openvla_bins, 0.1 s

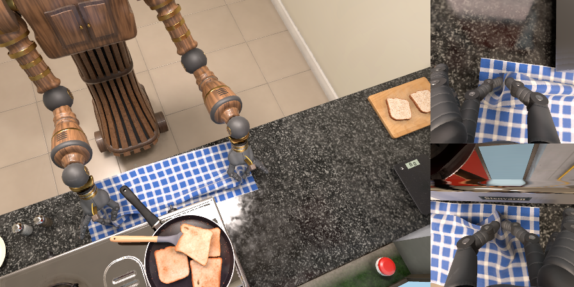R -371 264 1152, 22 72 66, -88 44 -19, 1, tips 0 -13 145, 23 100 131, 0 6 147, -23 96 135. L 101 124 1247, 10 76 64, -92 31 -22, 2, tips 0 14 145, 23 -94 136, 0 -6 146, -23 -94 136. Camera 1257, 7 -37 -93

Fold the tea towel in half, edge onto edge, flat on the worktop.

128 128 128 128 128 128 0 128 128 128 128 128 128 128 128 128 128 128 128 128 128 128 128 128 128 0 128 128 128 128 128 128 128 128 128 128 127 127
